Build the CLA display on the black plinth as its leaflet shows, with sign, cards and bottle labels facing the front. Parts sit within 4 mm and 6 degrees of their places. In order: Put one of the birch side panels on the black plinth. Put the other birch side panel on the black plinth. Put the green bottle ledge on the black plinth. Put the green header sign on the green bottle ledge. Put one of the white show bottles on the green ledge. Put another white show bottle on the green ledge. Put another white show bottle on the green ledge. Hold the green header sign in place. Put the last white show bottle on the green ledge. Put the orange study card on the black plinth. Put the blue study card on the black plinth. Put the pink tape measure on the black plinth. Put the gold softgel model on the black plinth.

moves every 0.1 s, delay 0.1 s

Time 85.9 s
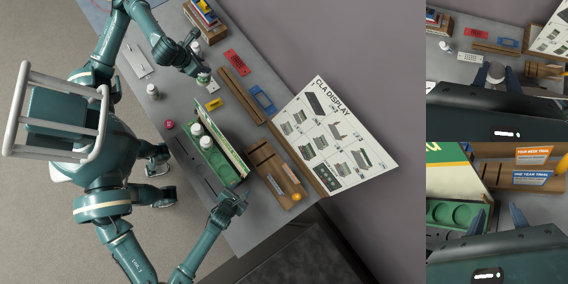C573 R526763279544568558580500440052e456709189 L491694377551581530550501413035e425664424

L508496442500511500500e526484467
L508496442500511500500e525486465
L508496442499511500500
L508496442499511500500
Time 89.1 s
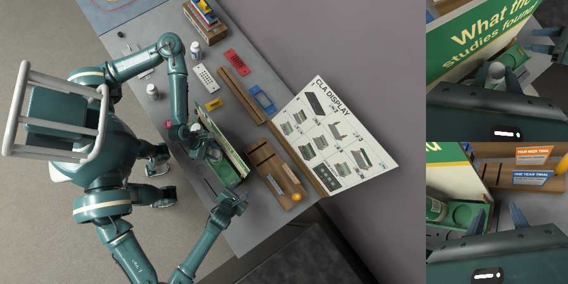C573 R526762279544568559580500440052e456709189 L500748310562577484474500403035e460684391

L500500500500500500517
hold
hold
hold
hold
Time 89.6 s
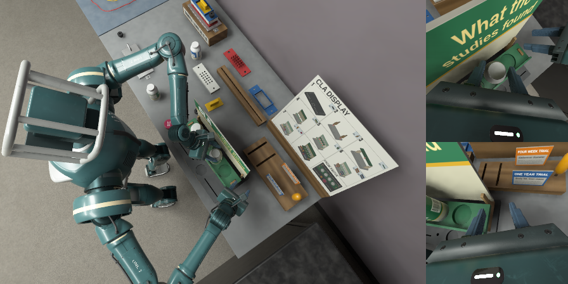C573 R526763279544568559580500440052e456709189 L500748310562577484474500403052e460684391

hold
hold
R496494495 L493492501
R491487489 L486483503500500500510
R487479481 L479473507500499500500e491480509
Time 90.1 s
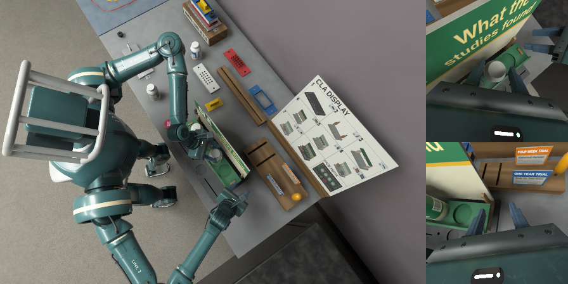C573 R525761277544568559580501440052e456708189 L499746311562577483474500403052e460683392

R484475478 L476467511500497500500e488475510
R486477481 L476462519500491500500e485472512
R490484486 L478459527500486499500
R495492493 L480458532500482499500
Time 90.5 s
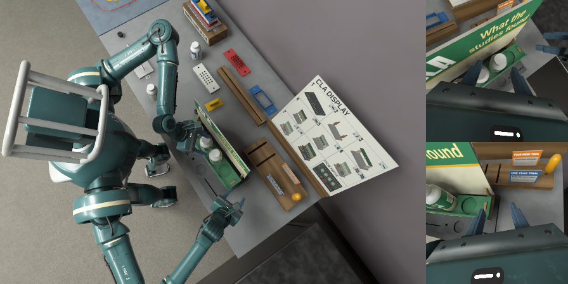C573 R519752270544568558580500440052e446704183 L489731317563576488483499402062e455674396

L482459534500481500500
L483461535500480500500
L485465537501480500500e477477513
L489473541501480500500e477483515
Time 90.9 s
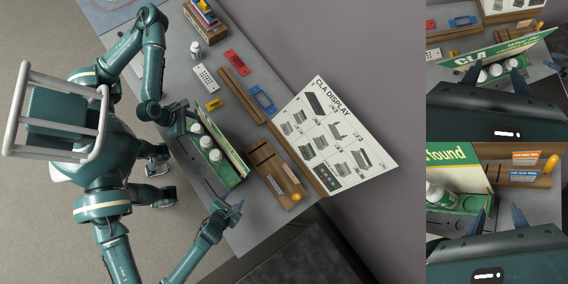C573 R518751268544568559580500440052e444703182 L482715331565576505509499400062e447664402

L495482544500480500500e479491518
L502493549500479500500
L507503552500480500500
L513514552500482500500
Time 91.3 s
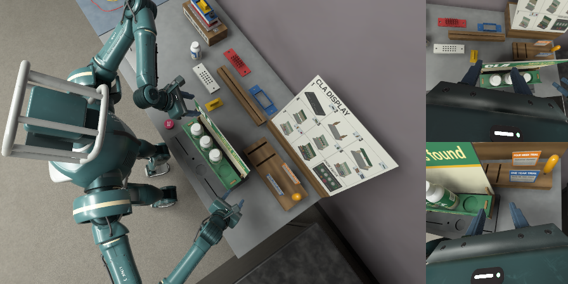C573 R518751268544568559580500440052e444703182 L482709350561576524537499407062e438659410

L516522551500484500500
L518525549500485500500
L519526548500485500500e491518516
L519526548500485500500
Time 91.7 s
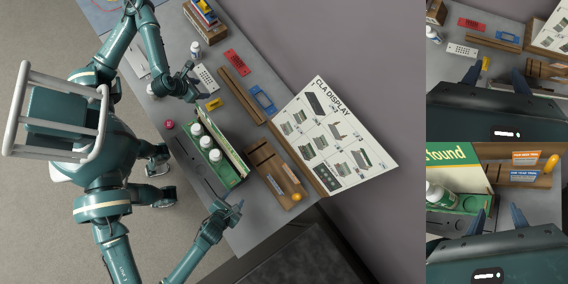C573 R518751268544568559580500440052e444703182 L489717371554576537557499418062e433668420

L518526548500485500500
L518526547500486500500
L518526547500486500500
L519527548500486500500
